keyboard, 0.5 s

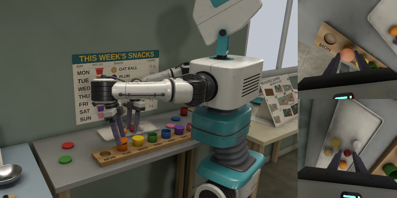R -83 608 1380, -8 99 -9, 75 0 -66, 44. L -120 558 1134, 25 97 -5, 20 0 98, 58. Base. Camera 633, 1 30 95, 100 -2 0

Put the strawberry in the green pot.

R> x20 L> d3 f10 i3 j14 x10
